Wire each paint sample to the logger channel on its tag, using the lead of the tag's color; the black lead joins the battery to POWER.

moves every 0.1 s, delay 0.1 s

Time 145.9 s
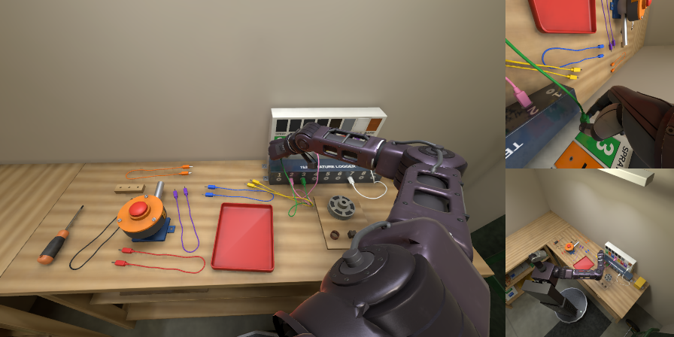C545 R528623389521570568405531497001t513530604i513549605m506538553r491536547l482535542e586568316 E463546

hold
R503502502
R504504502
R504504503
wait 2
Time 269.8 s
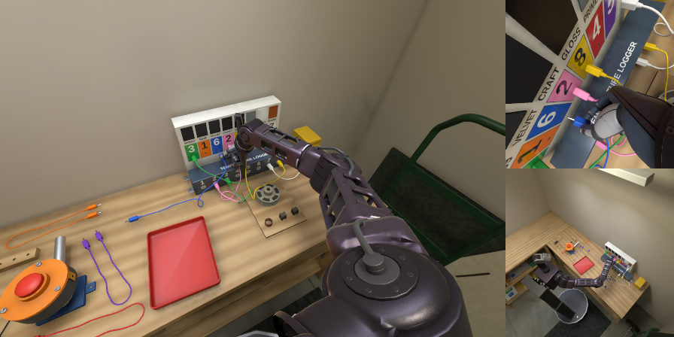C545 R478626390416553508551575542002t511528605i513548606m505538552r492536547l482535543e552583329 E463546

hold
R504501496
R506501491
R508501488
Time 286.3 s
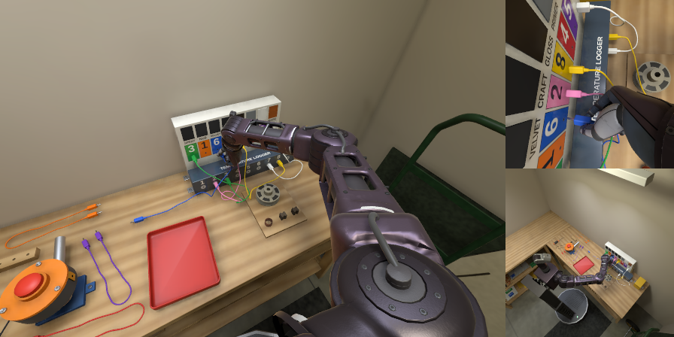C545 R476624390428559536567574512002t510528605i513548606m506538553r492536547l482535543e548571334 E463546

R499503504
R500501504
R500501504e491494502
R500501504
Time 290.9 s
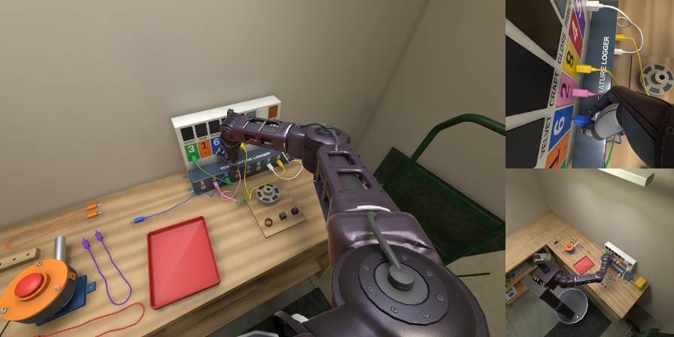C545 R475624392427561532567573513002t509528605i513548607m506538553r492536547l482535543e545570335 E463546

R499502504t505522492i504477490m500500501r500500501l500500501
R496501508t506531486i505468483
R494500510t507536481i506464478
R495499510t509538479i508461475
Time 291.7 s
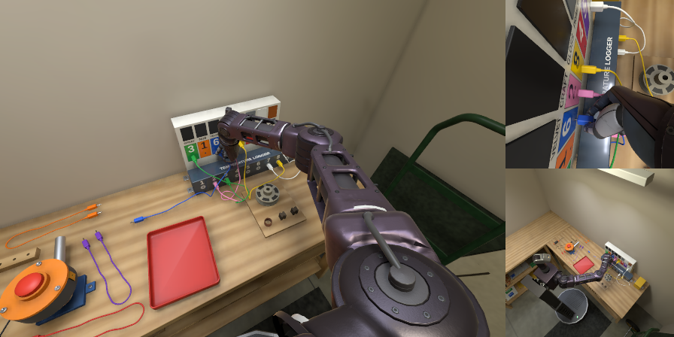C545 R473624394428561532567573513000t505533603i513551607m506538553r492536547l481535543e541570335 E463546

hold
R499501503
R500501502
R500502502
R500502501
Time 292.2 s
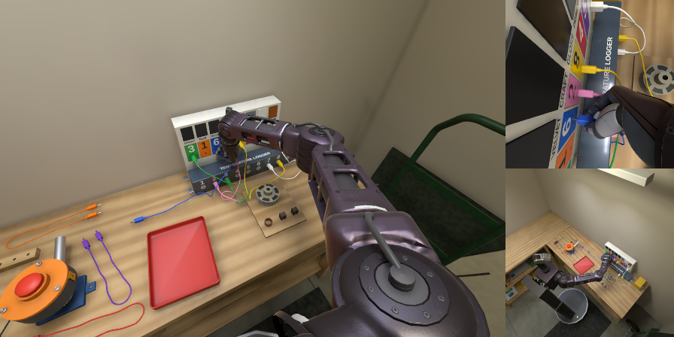C545 R473624394428561532567573513000t506533604i513551607m506538553r492537547l481535542e542570335 E463546

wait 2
Ri509459475
R500501501t509525488i506468484m500500502r500499501l501500501
Rt507505497i502488494m500499506r500498505l501499502
Rt507491500i500504498r500497506l501498505
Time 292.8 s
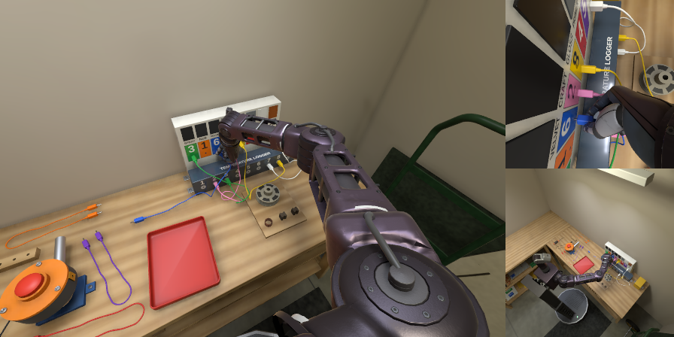C545 R474624394427561532567573513000t506533604i513550607m506538553r492536547l481535543e542570335 E463546

Rt506490500i499507498m500500507r500499506l500498506
Rt505491501i499508499
Rt501495501i499505500m500500503r500500502l500500502
Rt500499500i500501500r500500502l501500501
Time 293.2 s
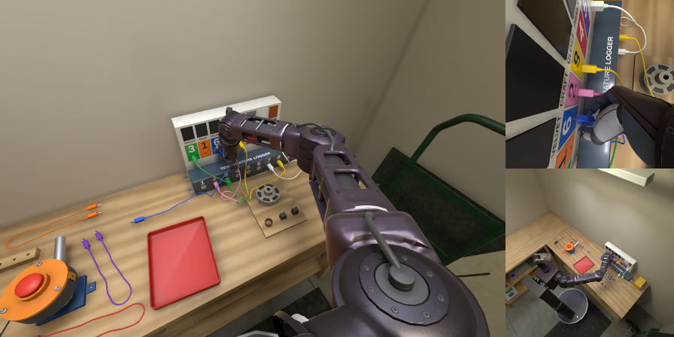C545 R473624394427561532567573513011t513523604i513556605m506537561r492534554l482532549e542570335 E463546

hold
Rl500500501
hold
R502501500
R502501499
R504501496
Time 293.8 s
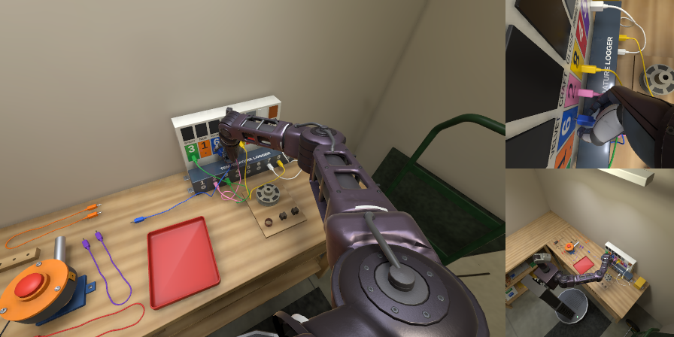C545 R474624393427561532567573513012t513522604i513557605m506537562r492534556l482532550e543570335 E463546

R505501493
R506500491
R506500491
R505501495
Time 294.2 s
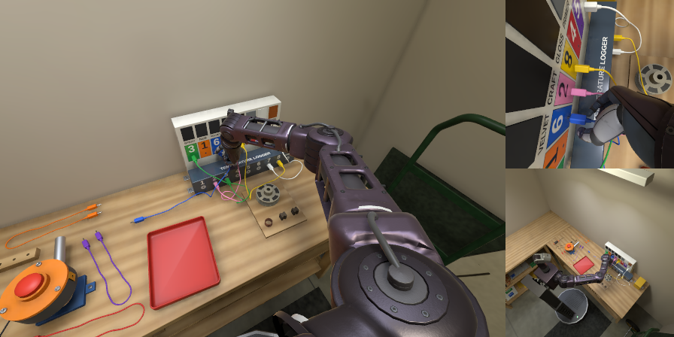C545 R475623390427561532567573513012t513522604i513557605m506537562r492534556l482532550e546570334 E463546

hold
hold
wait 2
Rt500504500i500497500
R501501500
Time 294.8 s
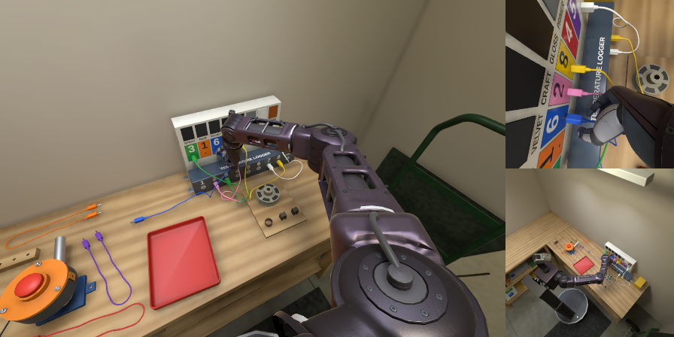C545 R476624389427561532567573513012t513522604i513557605m506537562r492534556l482532550e548570334 E463546

Ri500497500
Rt499503500i500497500
Rt499503500i500497500
Ri500497500
Rt500503500i500497500
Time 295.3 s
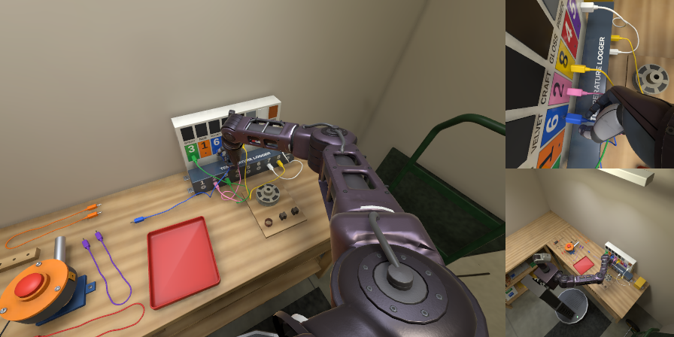C545 R476623389427561532567573513004t512527604i513552605m506537562r492534556l482532550e548570334 E463546

Rt500503500i500497500
Rt500503500i500496500
Rt500503500
Rt500503500i500496500
Rt500504500i500501500
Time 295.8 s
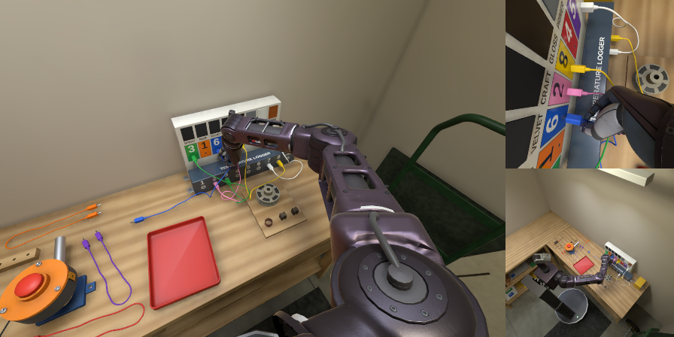C545 R476623389427561532567573513000t512531604i513549605m506537562r492534556l482532550e548570334 E463546

Rt501503499i501496499
Rt501510496i502488496m500500498r500500498l501501498
Rt502516493i503482492m500500497
Rt502517493i503482492r500500497l501500498
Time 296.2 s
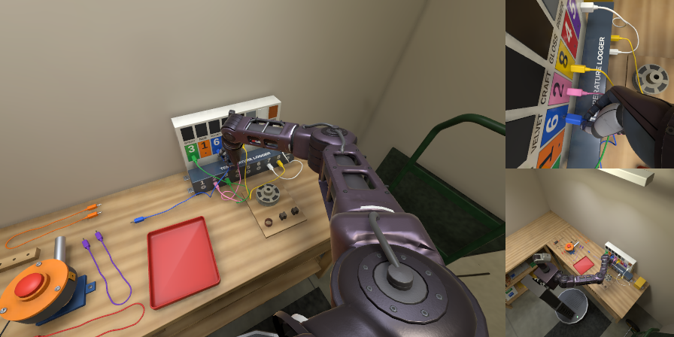C545 R476623389427561532567573513000t513533604i514548605m506537562r492534555l482533550e548570334 E463546

Rm500500497l500500498
Rr500500498l500500498
Rm500500497r500500498l500500498
R500501501r500500498l500500498
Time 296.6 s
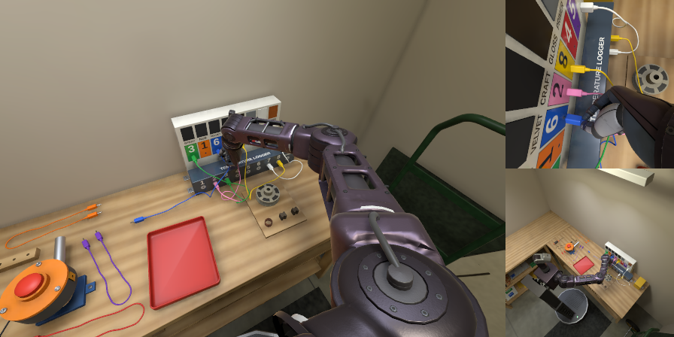C545 R476623389427561532567573513000t512533604i516546605m506537558r492534552l482533547e548570334 E463546

hold
Rm500500498r500500498l500501498
hold
Rm500500498r500500498
R500501502
R498501505
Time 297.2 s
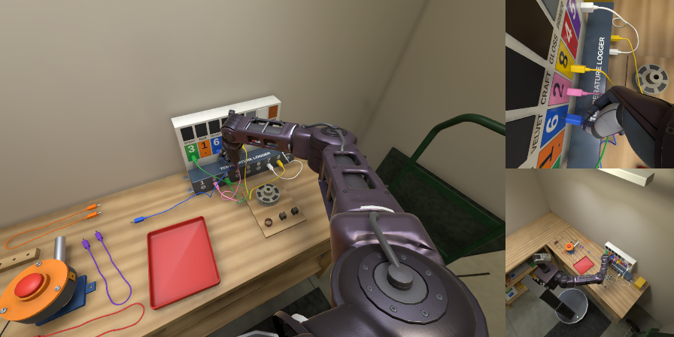C545 R476623389427561532567573513000t512534604i516546605m506537554r492534549l482534544e548570334 E463546

R496501508m500501499r500501499l500501499
R494500510
R493500511t503511496i500487495
Rt503504499i500493498m500500501r499501500l500500501
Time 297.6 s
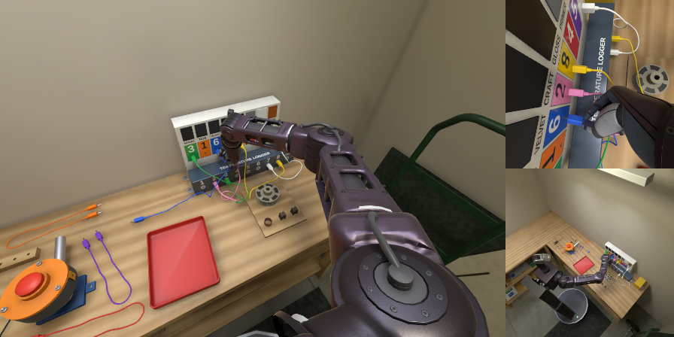C545 R475623391428561532567573513000t511535603i515546605m506538553r492535548l482535543e545570335 E463546

R494502509m500499503r499500502l500499502
hold
hold
R497502505m500500502r500500502l501500502
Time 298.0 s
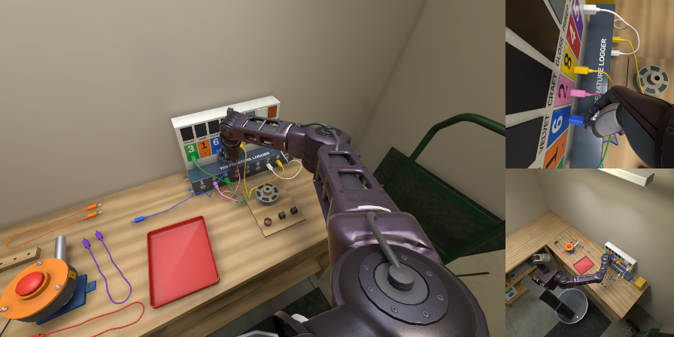C545 R475623392428561532567573513000t510537603i513548606m506537555r491535549l482534545e544570336 E463546

R499502503
R499503502
R499503501t502503499i501492497
hold
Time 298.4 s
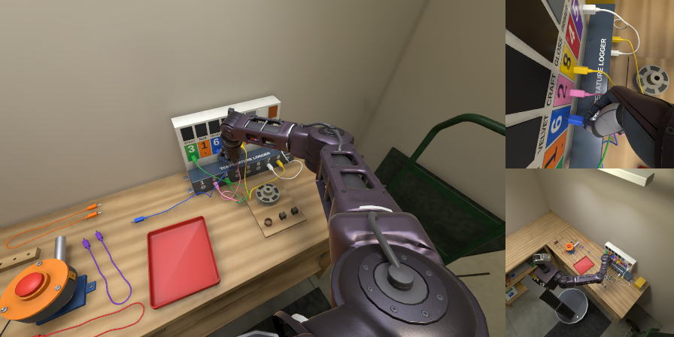C545 R475623390427561532567573513000t511537603i514547606m506537557r491535551l482534546e546570335 E463546

R499502502i501492497
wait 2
R500501501t502502499i501494498m500500501
R501501499t501496500i500499499m500500502r500500501l500500501
Rt501490501i499506500m499501503r500500502
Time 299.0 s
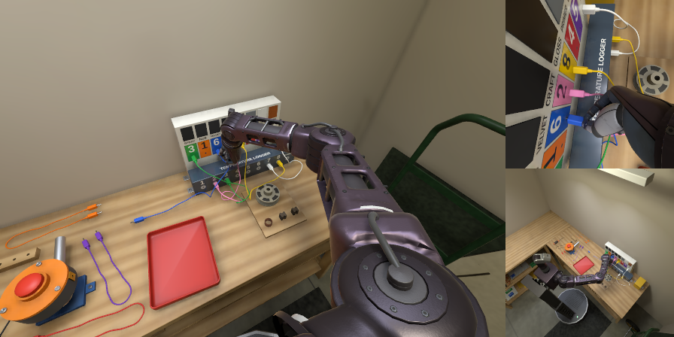C545 R476623390427561532567573513000t512536603i514547605m506537558r491535551l482534546e547570334 E463546

Rt500488501i499509500l500500501
Rt500490501i499509500m500500502r500500502l500500501
Rl500500501
R502503500t500498500i500501500l500500501
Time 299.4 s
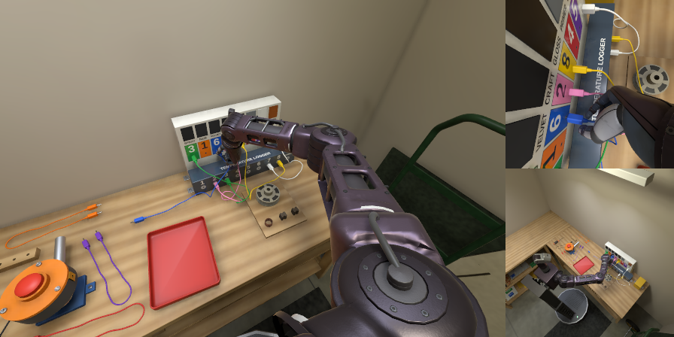C545 R476623389427561532567573513008t512525604i513554605m505538561r491535553l482534548e548570334 E463546

R502504499m500500501
R502504499r500499501
R501504501
hold
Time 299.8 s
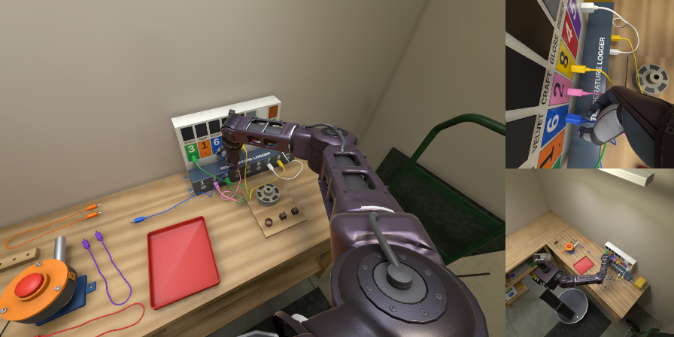C545 R476623389427561532567573513010t512523604i513555605m505537562r491535555l482534549e548570334 E463546

Rl500499501
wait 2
Rt500504500i500497500l501500501
hold
R501501500i500496500
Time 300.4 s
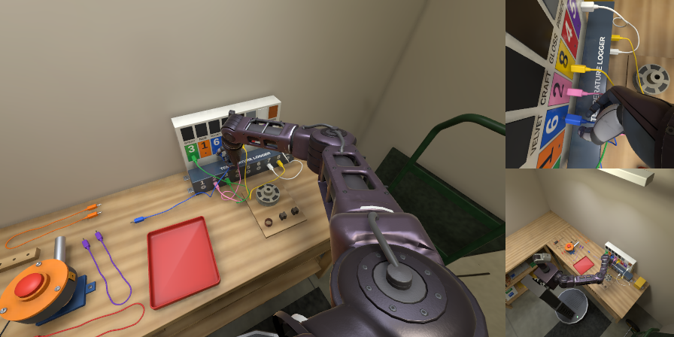C545 R476624389427561532567573513008t512525604i513554605m505537562r491534555l482533550e548570334 E463546

Rt500503500i500496500
Rt500503500i500496500
Ri500496500m500499500
Rt500503500i500496500
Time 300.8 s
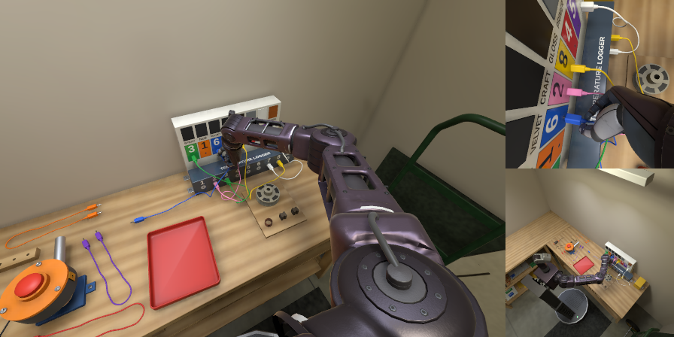C545 R476624389427561532567573513002t513529604i513549605m505537562r491534555l482533550e548570334 E463546

Rt500503500i501496500
Rt500503500i500499500
Rt500504501i500501500
Rt500505499i501493498l500500499
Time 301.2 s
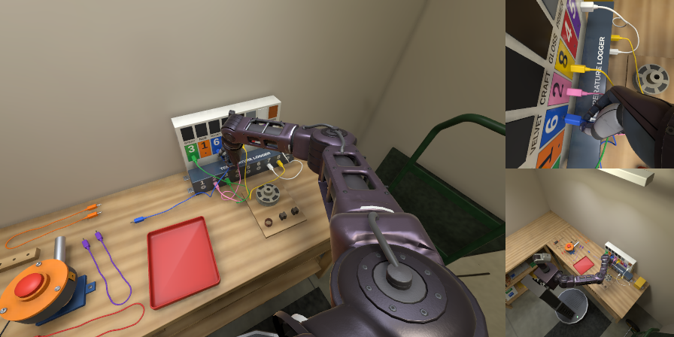C545 R476624389427561532567573513000t513531604i513548606m505536562r491534555l482533550e548570334 E463546

Rt501512496i502485495m500500498r500500498l500500498
Rt502517492i504479491m500500497
Rr500500497l501500498
Rm500500497l501500498
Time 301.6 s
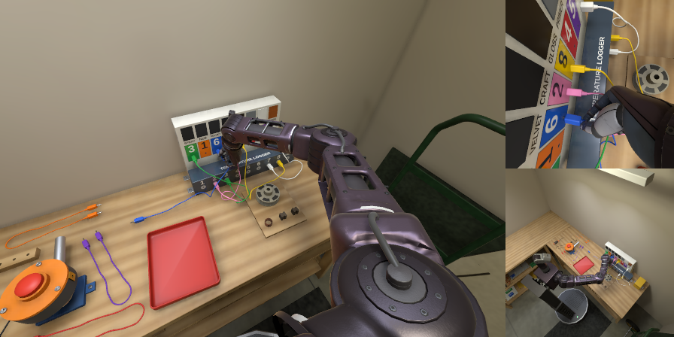C545 R476624389427561532567573513000t513533604i514546605m506536560r491534554l482533548e548570334 E463546

Rt502517493r500500498
Rm500500497r500500498l500500498
hold
R500502502m500500497r500500498l500500498
hold
Rm500500498r500501498l500501498
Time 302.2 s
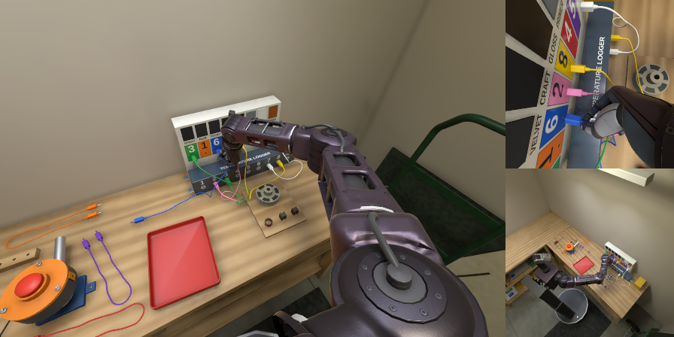C545 R476624389427561532567573513000t512532604i514545605m506536555r492533550l482533545e548570334 E463546

hold
R499501503
R496501507m500501499r500501499l500501499
R494500509
R494500510
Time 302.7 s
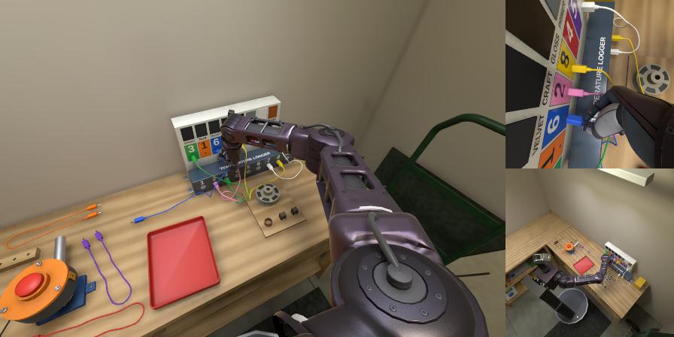C545 R475624390427561532567573513000t510533604i514546605m506537553r492535548l482535543e546570335 E463546

R494500510
Rr500501499
hold
hold
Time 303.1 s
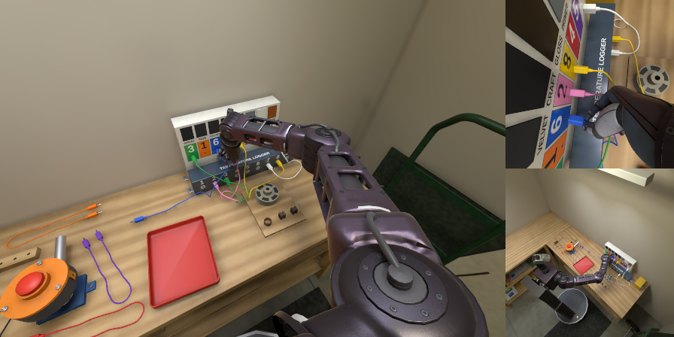C545 R475623392428561532567573513000t509534603i513547606m506538553r492536547l482535543e544570336 E463546

R496502505e492494503
R499502503
R500502502500500501500
R500502501
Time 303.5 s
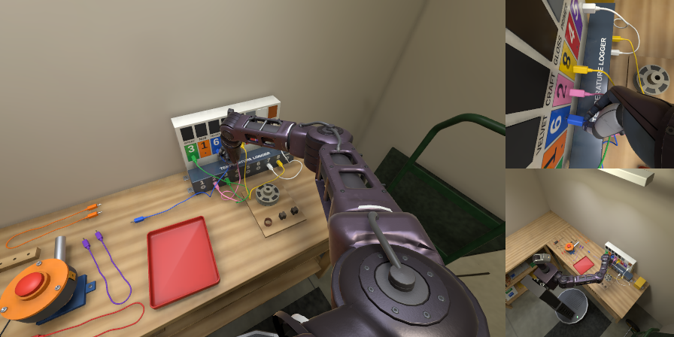C545 R475623390428561532567573513000t509534603i513546606m506538553r492536547l482535543e545569335 E463546

hold
hold
R500501500i504481492
R501501499t504510496i502487495m500500502r500499501l500500501
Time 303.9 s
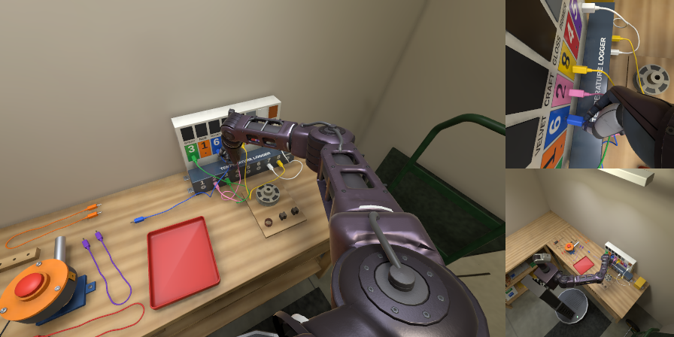C545 R476623390427561532567573513000t510534604i514546606m506537553r492536547l482535543e547569335 E463546

Rt503498500i500500499m500500504r500498505l500499502
Rt502491501i499508500m500499508l501498506
Rt502490501i499510500l500499504
Rt501491501i499509500r500500502
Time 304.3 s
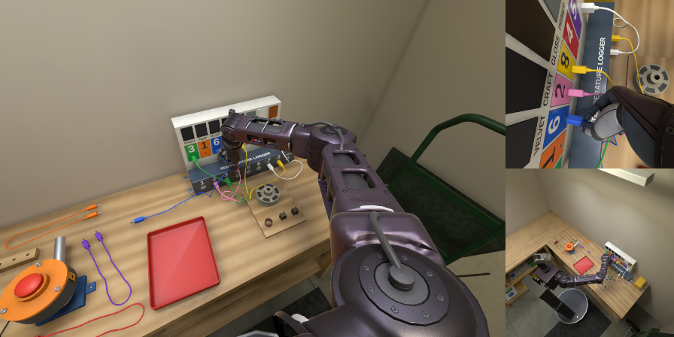C545 R476623389427561532567573513002t512528604i513550605m506537559r492534551l482533547e547569334 E463546

R502502500t501496500i500504500m500500502r500500502l500500501
R502503500t500499500l500500501
R501504501i500499500r500500502
Rr500500502l501499502
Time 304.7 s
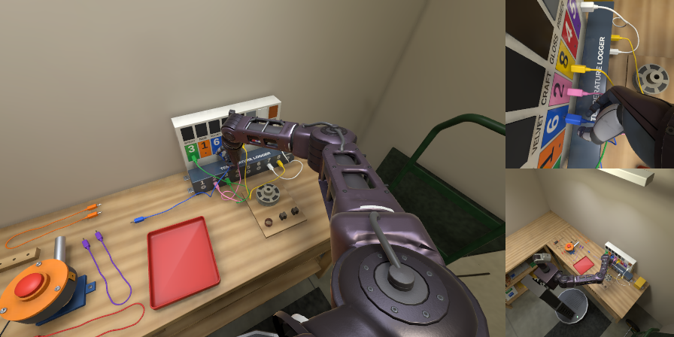C545 R476624389427561532567573513011t513523605i513556605m506536562r492534553l481534548e548569334 E463546

R500503502
R501502501
hold
hold
hold
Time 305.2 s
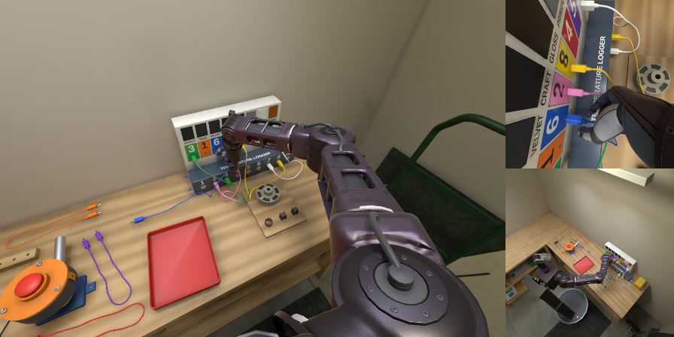C545 R476624389427561532567573513010t513523605i513555605m506536562r492534555l482533550e547570334 E463546

Rt500506500i500495500
hold
Rt500506500i501495500
Rt500505500i501494500
Rt500505500
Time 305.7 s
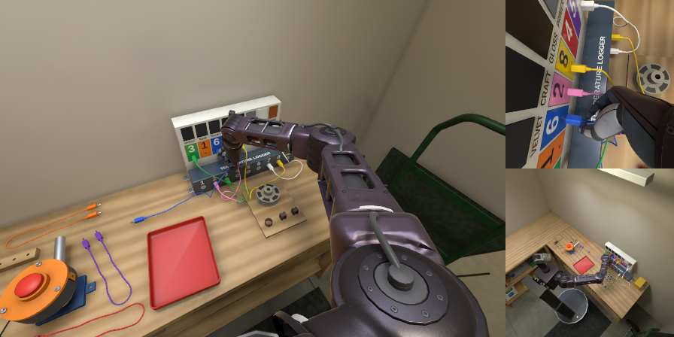C545 R476624389427561532567573513002t513528605i513551605m506536562r492534555l482533550e547570334 E463546

Rt500506500i500494500
Rt500505499i500495499
Rt501511496i502489496m500500498r500500499l500500499
Rt502514495i503486495m500500497r500500497l500500498
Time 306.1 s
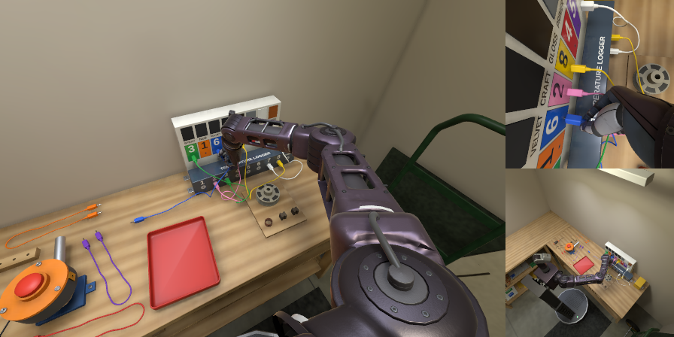C545 R476624389427561532567573513000t512531605i513547606m506536562r492534555l482533550e547570334 E463546

Rt502511496i502488496l501500498
Rm500500497l501500498
Rr500500498l501500498
Rm500500497r500500498l500500498
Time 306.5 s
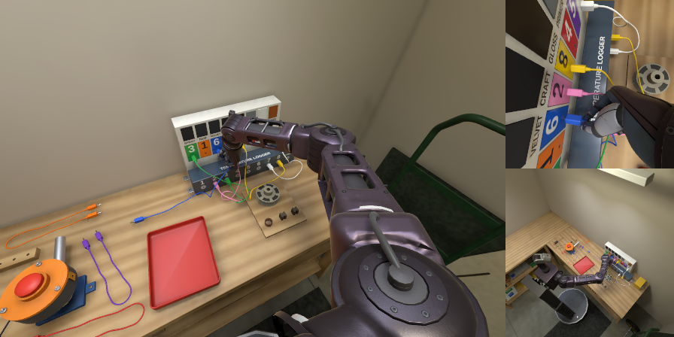C545 R476624389427561532567573513000t512532605i514546606m506537558r492534552l483533548e547570334 E463546

R500501501r500500498l500500498
Rm500500497r500500498l500500498
hold
hold
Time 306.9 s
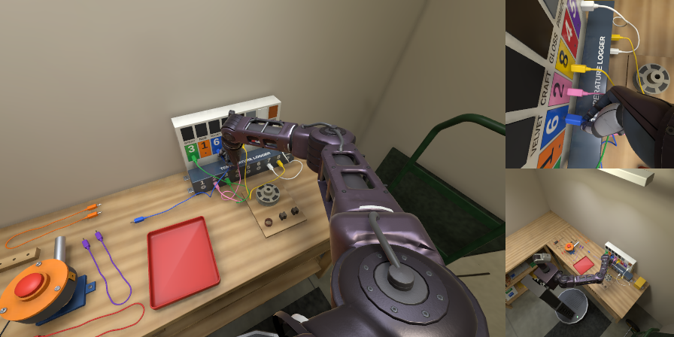C545 R476624389427561532567573513000t512532605i513546606m506537555r492534550l483533545e547570334 E463546

Rm500501499r499501499l500501499
R499502504
R497501507
R495500509t502512497i502488496r500501499l500501499
R494500511t503513496i502485495m500500499
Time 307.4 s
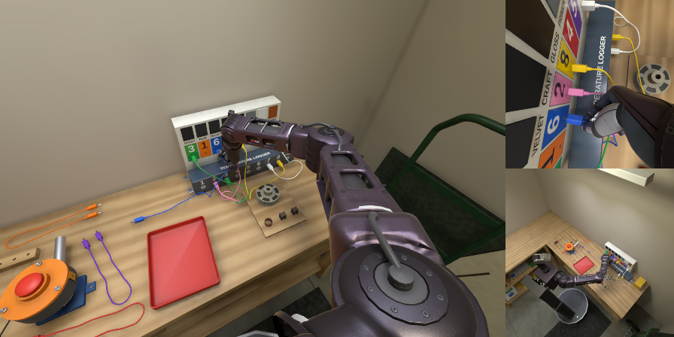C545 R475624390427561532567573513000t511533604i513547606m506538554r491534549l482534544e546570335 E463546

R495500511t504514495i503483493r500501499
R495501510t505514495i504479492r500501499
Rt505516494i504477491
Rt506517493i505475490
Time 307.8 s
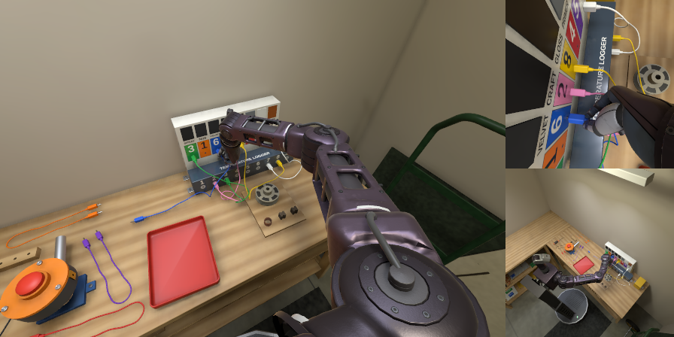C545 R474624392428561532567573512000t509536604i513550607m506538553r492536548l482535543e544570336 E463546

hold
hold
R497502506
R499502503
